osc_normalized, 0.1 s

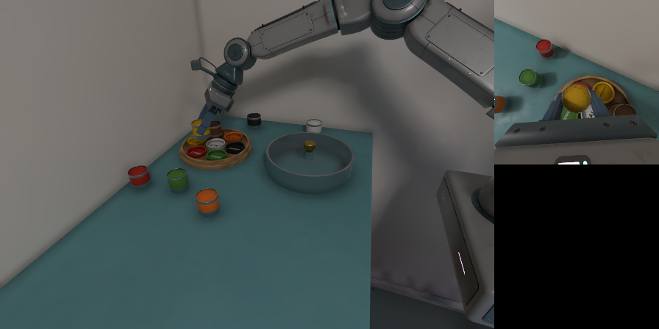R 807 -30 965, 48 32 -82, 56 -83 0, 48. Base. Camera 401 565 1294, 34 -76 -55, -92 -38 -5

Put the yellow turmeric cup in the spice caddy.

[0.092, -0.077, -0.001, 0.000, 0.000, 0.000, 0.30, 0.000, 0.000, 0.000]
